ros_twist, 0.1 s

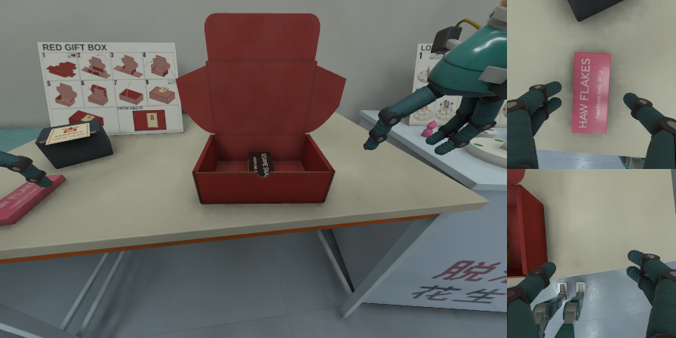R 446 -250 122, 32 1 -95, 1 -100 0, 93, tips 0 -56 145, 12 55 147, -12 55 147. L 432 445 44, 30 4 -95, 18 -98 2, 81, tips 0 51 145, 12 -46 147, -12 -48 147. Base. Head 0 35. Camera 196 0 243, 82 0 -57, 0 -100 0

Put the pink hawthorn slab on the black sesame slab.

right_twist: {linear: {x: 0.000, y: 0.000, z: 0.000}, angular: {x: 0.00, y: 0.00, z: 0.00}}
right_gripper: {position: 0.094}
right_thumb: {thumb_x: 0.000, thumb_y: 0.000, thumb_z: 0.000}
right_index: {index_x: 0.000, index_y: 0.000, index_z: 0.000}
right_middle: {middle_x: 0.000, middle_y: 0.000, middle_z: 0.000}
left_twist: {linear: {x: -0.001, y: 0.001, z: -0.080}, angular: {x: 0.00, y: 0.00, z: 0.00}}
left_gripper: {position: 0.077}
left_thumb: {thumb_x: 0.000, thumb_y: -0.015, thumb_z: 0.000}
left_index: {index_x: 0.000, index_y: 0.016, index_z: 0.000}
left_middle: {middle_x: 0.000, middle_y: 0.000, middle_z: 0.000}
cmd_vel: {linear: {x: 0.000, y: 0.000}, angular: {z: 0.00}}
head: {pan: 0.00, tilt: 0.00}
